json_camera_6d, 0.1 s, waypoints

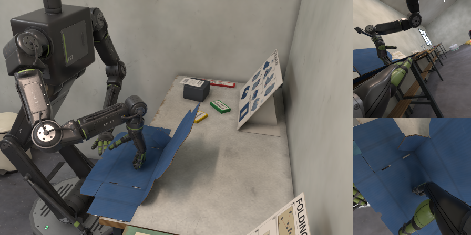R -197 143 1263, -67 67 31, 73 53 43, 96, tips 15 -12 123, 21 101 126, 4 103 125, -13 105 122, -28 103 103. L -329 187 1470, -1 98 -22, -26 21 94, 27, tips 55 -104 74, 26 -139 103, 4 -153 102, -17 -145 97, -39 -120 89. Base. Camera 1614, 4 -85 -52
{"right": {"position": [-0.197, 0.143, 1.263], "rotation": [-0.121, -0.515, 0.848, 0.728, 0.535, 0.429], "gripper": 0.096, "thumb": [0.015, -0.012, 0.123], "index": [0.021, 0.101, 0.126], "middle": [0.004, 0.103, 0.125], "ring": [-0.013, 0.105, 0.122], "little": [-0.028, 0.103, 0.103]}, "left": {"position": [-0.329, 0.187, 1.470], "rotation": [-0.964, -0.065, -0.256, -0.264, 0.211, 0.941], "gripper": 0.027, "thumb": [0.055, -0.104, 0.074], "index": [0.026, -0.139, 0.103], "middle": [0.004, -0.153, 0.102], "ring": [-0.017, -0.145, 0.097], "little": [-0.039, -0.120, 0.089]}, "base": [0.000, 0.000, 0.000]}

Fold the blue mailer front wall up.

{"right": {"position": [-0.202, 0.149, 1.267], "rotation": [-0.122, -0.524, 0.843, 0.695, 0.561, 0.449], "gripper": 0.096, "thumb": [0.015, -0.012, 0.123], "index": [0.022, 0.124, 0.115], "middle": [0.003, 0.123, 0.122], "ring": [-0.013, 0.115, 0.119], "little": [-0.028, 0.105, 0.102]}, "left": {"position": [-0.325, 0.157, 1.451], "rotation": [-0.964, -0.058, -0.259, -0.265, 0.206, 0.942], "gripper": 0.027, "thumb": [0.055, -0.104, 0.074], "index": [0.027, -0.144, 0.096], "middle": [0.004, -0.154, 0.102], "ring": [-0.017, -0.145, 0.097], "little": [-0.039, -0.123, 0.085]}, "base": [0.000, 0.000, 0.000]}
